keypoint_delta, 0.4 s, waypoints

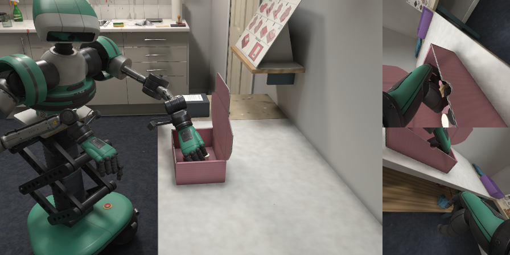R -257 605 897, 8 100 -4, 91 -9 -41, 32, tips 15 15 125, 15 79 125, 7 44 74, -10 40 66, -21 39 59. L 26 602 939, 40 92 5, -11 0 99, 3, tips 17 -33 106, 19 -58 107, 6 -45 63, -10 -43 56, -22 -42 51. Base. Camera 1415, 0 43 90, 100 -1 0

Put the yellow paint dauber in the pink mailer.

R500500501496500501504500497t500499500i500500500m500500500r500500500l500500500 L500503500498499521503500481t500515500i498483500m500502507r500502506l501502505 B500500500
